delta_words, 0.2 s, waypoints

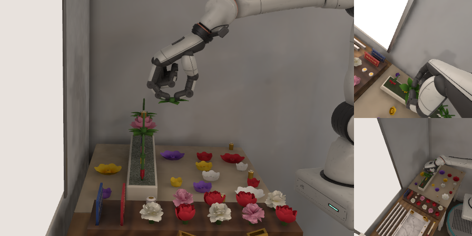R -3 281 1324, 1 100 2, -100 1 -9, 1, tips 24 49 154, 26 81 156, 9 62 97, -14 58 86, -31 57 78. Base. Camera 553, 1 24 97, 100 -5 0

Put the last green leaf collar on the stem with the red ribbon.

R left 41 down 19 near 27 tipnear 1 ccw 8 tipleft 1 close 1t500501500i500498499m500500500r500500500l500500500 B500500500
